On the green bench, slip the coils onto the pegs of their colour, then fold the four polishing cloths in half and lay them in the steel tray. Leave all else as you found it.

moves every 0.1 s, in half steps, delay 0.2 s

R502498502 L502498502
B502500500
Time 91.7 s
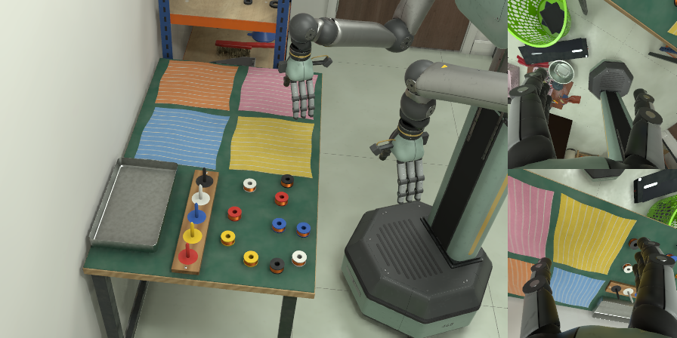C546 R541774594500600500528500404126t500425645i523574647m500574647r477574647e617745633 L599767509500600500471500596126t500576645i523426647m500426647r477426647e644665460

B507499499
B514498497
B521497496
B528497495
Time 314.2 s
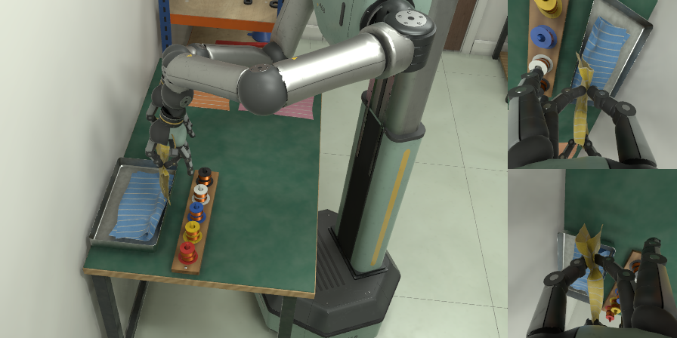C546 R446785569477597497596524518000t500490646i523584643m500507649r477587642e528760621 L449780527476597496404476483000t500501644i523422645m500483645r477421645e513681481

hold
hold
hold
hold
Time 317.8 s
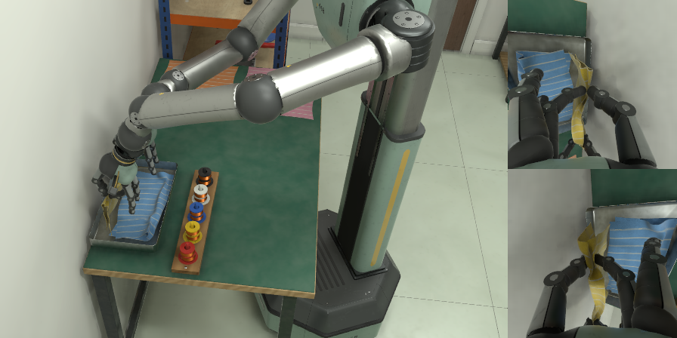C546 R423793548457590505590543491000t500490646i523584643m500507649r477587642e502746618 L416787507457590505410457509000t500501644i523422645m500483645r477421645e512689484

R484500503501500508500 L482500505501500510500
R486500503501500508500 L484498505501500510500
R488498503501498508500 L488498503501498508500
L494498500
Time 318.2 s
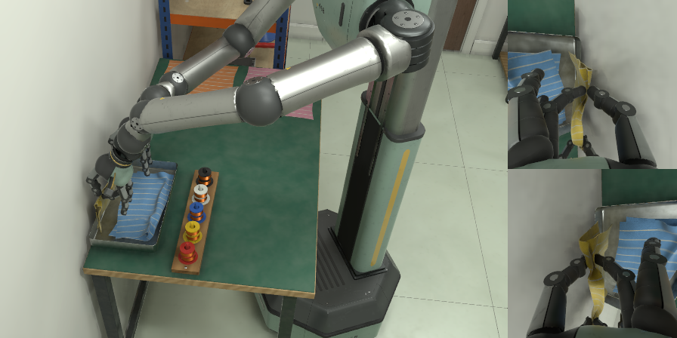C546 R418793549450587505586550491000t500490646i523584643m500507649r477587642e499745620 L410788507450587505414450509000t500501644i523423645m500483645r477421645e512691485

L500498502500500502500
hold
hold
hold
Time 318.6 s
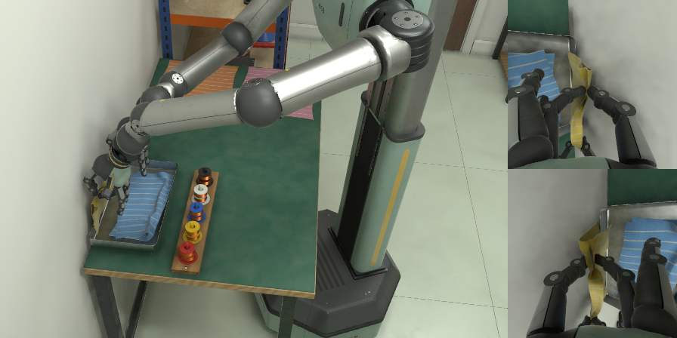C546 R417793549449586505585552492000t500490646i523584643m500507649r477587642e499744621 L409788507449586505415448509000t500501644i523423645m500483645r477421645e512692485

hold
hold
hold
R510498499500502498500 L508500499500500496500
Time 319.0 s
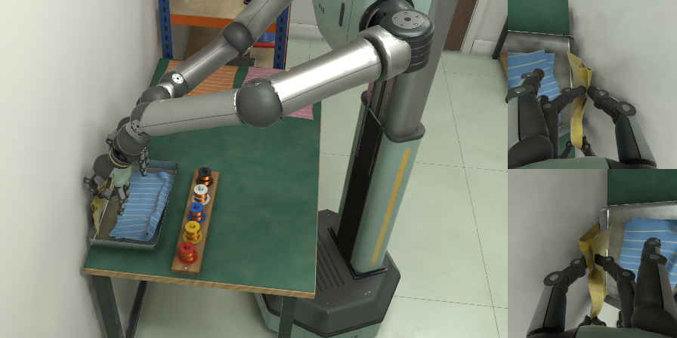C546 R417793549449586505585552492000t500490646i523584643m500507649r477587642e499744621 L409788507449586505415448509000t500501644i523423645m500483645r477421645e512692485

R516496499500502494500 L514504499500500494500
R520498499499500492500 L516508501499500492500
R520502499499498490500 L518510501499500492500
R514506501499500490500 L514510501499500492500
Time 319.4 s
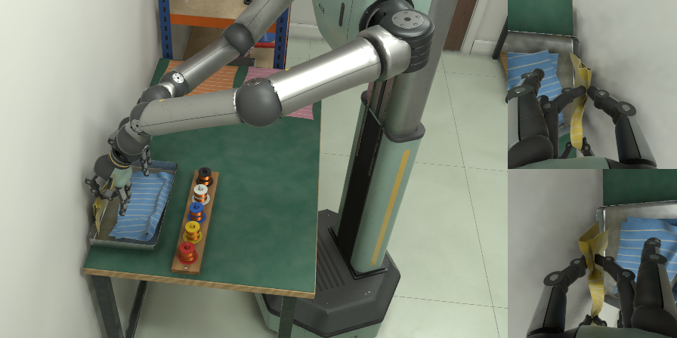C546 R420793549452588505587548491000t500490646i523584643m500507649r477587642e500745620 L411789507452588505413452509000t500501644i523423645m500483645r477421645e512692486

R510508501499502492500 L512510499499500492500
R510510499499500492500 L510508499497500492500
R510512499499500490500 L512510499497500492500
R510512501499500490500 L512510501499500492500
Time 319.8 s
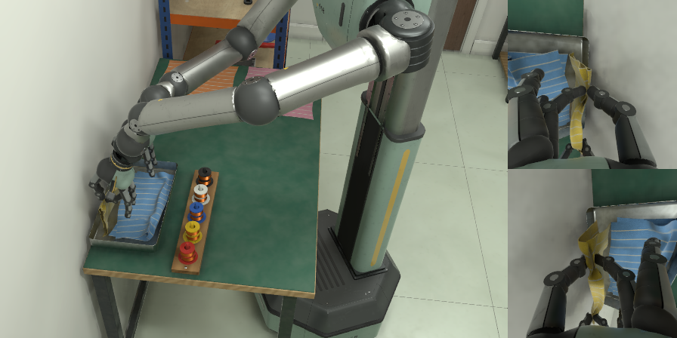C546 R422795548457590504590543491000t500490646i523584643m500507649r477587642e502746618 L413791507457590505410456509000t500501644i523423645m500483645r477421645e511693487

R508510499497500492500 L512510499499500490500
R508508499497500492500 L512510499499500490500
R508508501499500492500 L512510501499500492500
R508506501499500492500 L514510501497500492500
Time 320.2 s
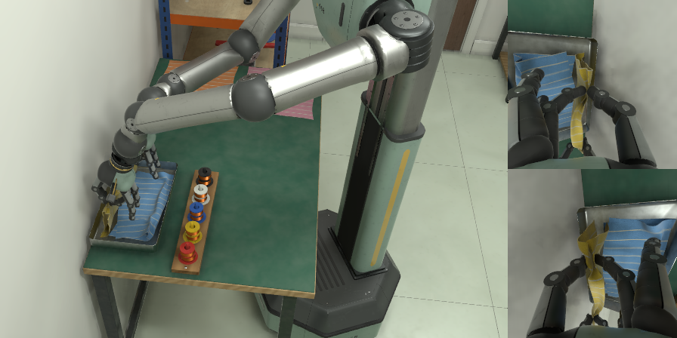C546 R424798548464593503593536490000t500490646i523584643m500507649r477587642e504747615 L415794507463593504408463509000t500501644i523423645m500483645r477421645e509694491

R508506499499500492500 L514508501497500492500
R508506501499500490500 L516508499499500492500
R508506501499500490500 L516510499499500492500
R508504499499500492500 L516510499497500492500
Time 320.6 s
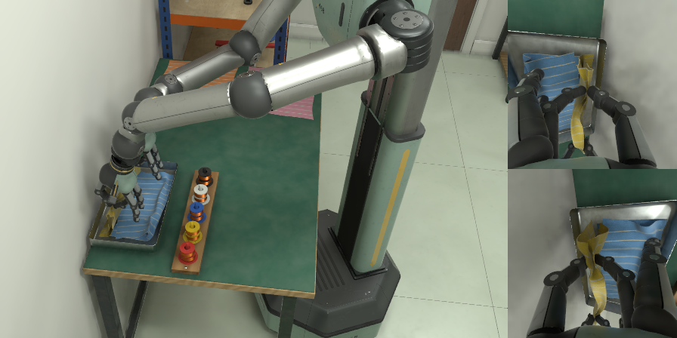C546 R425800548472596503595529490000t500490646i523584643m500507649r477587642e505746612 L418797507470595503405470509000t500501644i523423645m500483645r477421645e508696496

R508506501499500492500 L516508499497500492500
R510506499499500492500 L518508501499500492500
R510506499499500492500 L522508501499500492500
R512506499499500490500 L524510498499500492500
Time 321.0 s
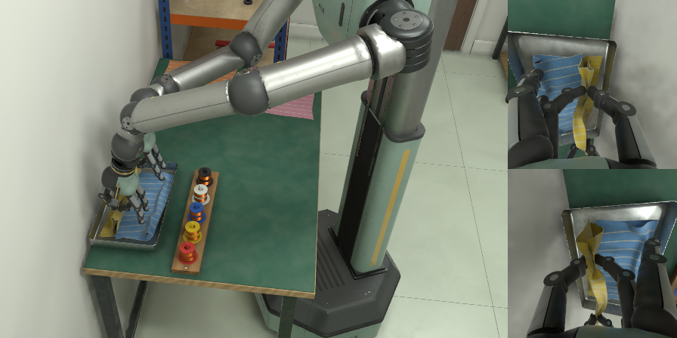C546 R427802548478597502597522490000t500490646i523584643m500507649r477587642e505746609 L421800506476597502404476510000t500501644i523423645m500483645r477421645e507697500

R512506501497500490500 L522510499499500492500
R514508501497500492500 L524510500499500492500
R514508501499500492500 L524510498497500492500
R514508499499500492500 L524510498498500494500
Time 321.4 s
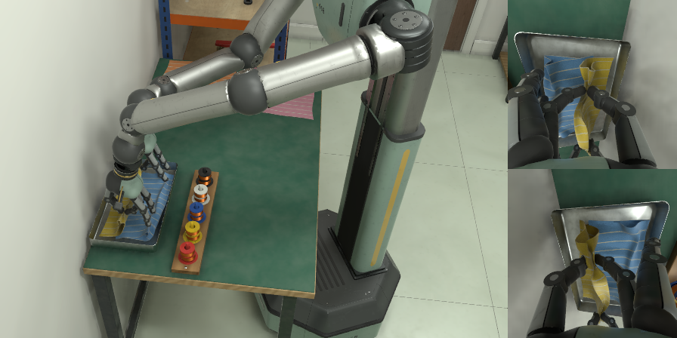C546 R430804548485599501598515490000t500490646i523584643m500508649r477587642e506746607 L425803506482598502402482510000t500501644i523423645m500483645r477421645e507699503

R516510499499500492500 L524510500500500494500
R520512499499500490500 L526512498
R520512499499500490500 L526512500500500496500
R518512501499500492500 L524508498
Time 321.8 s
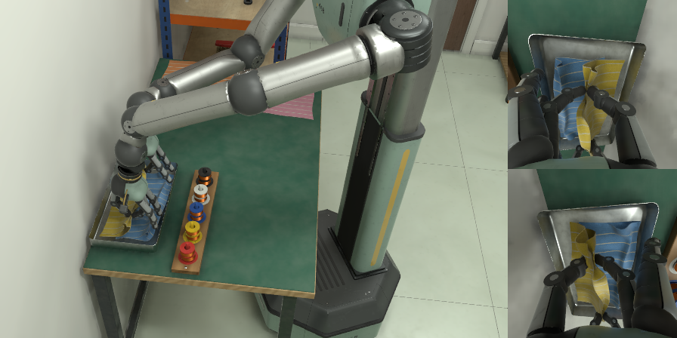C546 R433807547492600501599508490000t500490646i523584643m500508649r477587642e507745605 L429806506486599501402486510000t500501644i523423645m500483645r477421645e507700502

R516510501500500494500 L520506499500500498500
R510504501 L512502499500500498500
hold
R502500502
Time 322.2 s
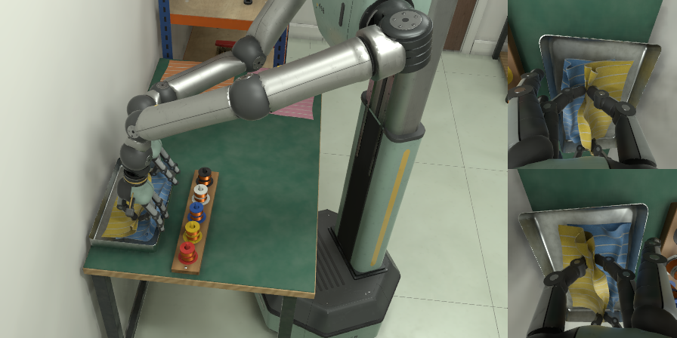C546 R436809547496600501599504490000t500490646i523584643m500508649r477587642e508745604 L433808505488599501401488510000t500501644i523423645m500483645r477421645e508700500

hold
hold
hold
L506496502
L508496501
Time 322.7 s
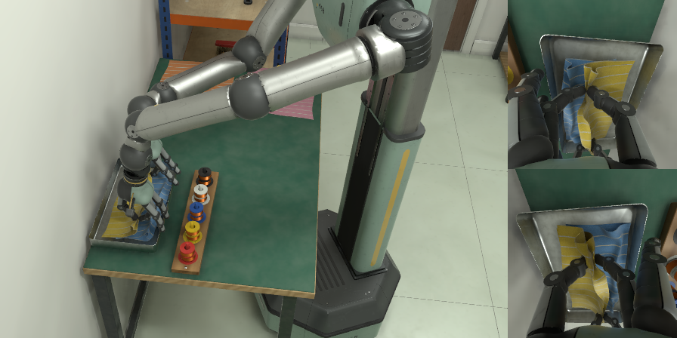C546 R436810547496600501599504490000t500490646i523584643m500508649r477587642e508745604 L433808505488599501401488510000t500501644i523423645m500483645r477421645e508701501

hold
hold
hold
R506496502t500514493i500506496m500478488r500504497 L506496500t500492496i500497499m500513496r500498499
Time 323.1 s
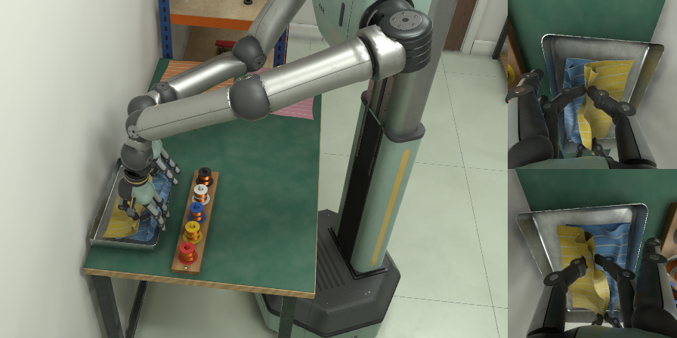C546 R436810547496600501599504490000t500490646i523584643m500508649r477587642e508745604 L433808505488599501401488510000t500501644i523423645m500483645r477421645e508700500

R510494501t500504496m500492494 L510496499t500504499i500488494m500507498r500489494
R514494501t500492498i500513491m500508497r500510493 L510496499t500517501i500485492m500499501r500486492
R514496501t500487499i500518486m500513498r500517487 L510496501t500521501i500482489m500496502r500481487
R512496501t500486500i500515488m500515500r500515488 L510494501t500519501i500485489m500494502r500485489
R512496501t500491501m500509501r500508493 L510494501t500511500i500490492
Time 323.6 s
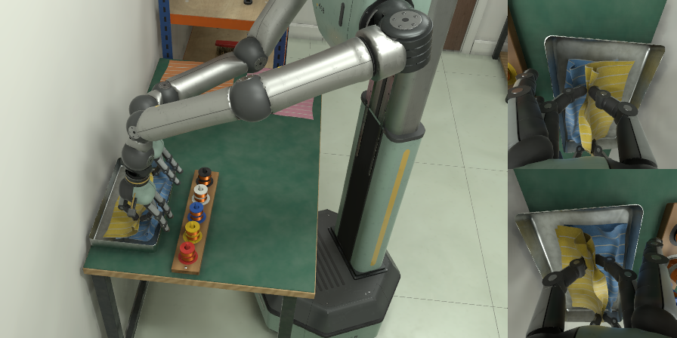C546 R437809547496600501599504490001t500489645i523587641m500508647r477588641e509746604 L434808505488599501401488510002t500505644i523413640m500485645r477412640e509700498

R512496501t500496500i500504496r500504496 L508496499t500505500
R512494501t500499500i500503498r500504497 L508496499i500496496
R512492501 L510494501
R512490501i500504496r500503497 L510490501
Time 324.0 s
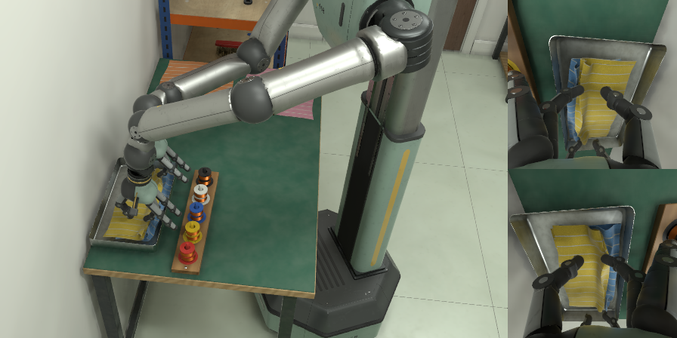C546 R440809547496600501599504490026t500477645i523598633m500521647r477599632e512748605 L435807505488599501401488510025t500522645i523401632m500479647r477398630e509698495

R510488503r500501499 L510488499
R510486503 L508488499
R508484503 L508486501
R508484503 L508482501
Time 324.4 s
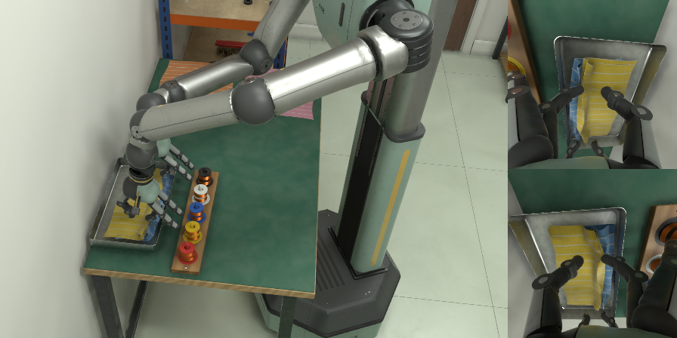C546 R442806547496600501599504490026t500477645i523602630m500521647r477603629e513749605 L437805504488599501401488510025t500523645i523401632m500479647r477398630e510697492

R508478503 L506476502500500498500
R508470505 L506470506500500496500
R505462512 L505460510499500492500
R501456516 L503456512499500490500
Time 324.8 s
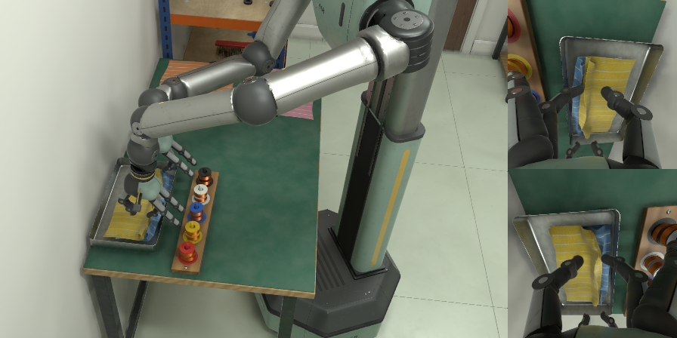C546 R444802548496600501599504490026t500477645i523602629m500521647r477603629e515750605 L437801505489599501401489510025t500523645i523401632m500479647r477398630e510693490

R501460512 L503462512497500490500
R501472508 L505476508497500492500
R500484504 L502486506
hold
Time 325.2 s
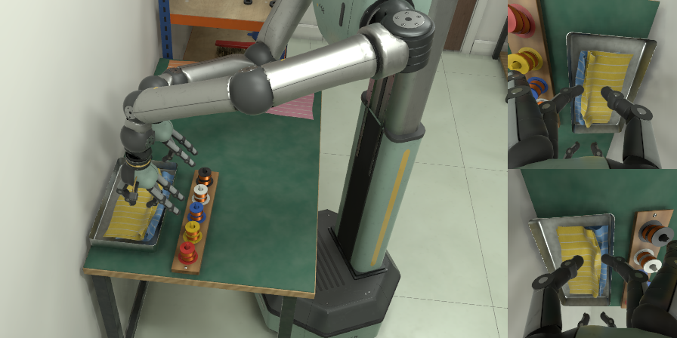C546 R444795550496600500599504490026t500477645i523602629m500521647r477603629e516750605 L438794506495600500401495510025t500523645i523401632m500479647r477398630e508690494

hold
hold
hold
hold
